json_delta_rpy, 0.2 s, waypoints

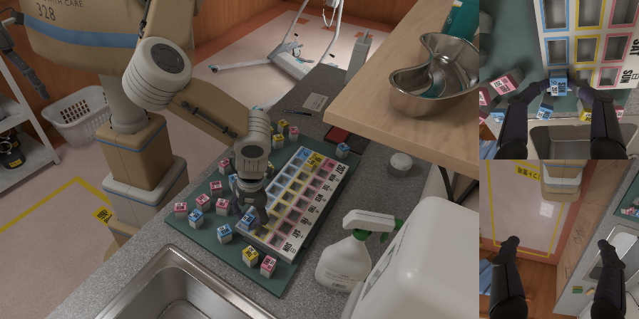R 284 -12 1274, 0 0 -100, 0 100 0, 126, tips 0 -74 146, 0 74 147. L 231 524 964, 0 0 -100, 25 97 0, 23, tips 0 19 146, 0 -20 146. Base. Camera 671 660 1640, -67 -25 -70, -35 94 1

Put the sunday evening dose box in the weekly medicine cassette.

{"right": {"position": {"x": -0.1, "y": -0.3, "z": 0.2}, "rotation": {"roll": 0.0, "pitch": -0.1, "yaw": 0.0}}, "left": {"position": {"x": 0.6, "y": -0.2, "z": 7.2}, "rotation": {"roll": -0.1, "pitch": 0.1, "yaw": -1.0}, "grip": 0.25, "thumb": {"thumb_x": 0.0, "thumb_y": 5.0, "thumb_z": 0.0}, "index": {"index_x": 0.0, "index_y": -5.0, "index_z": 0.0}}}
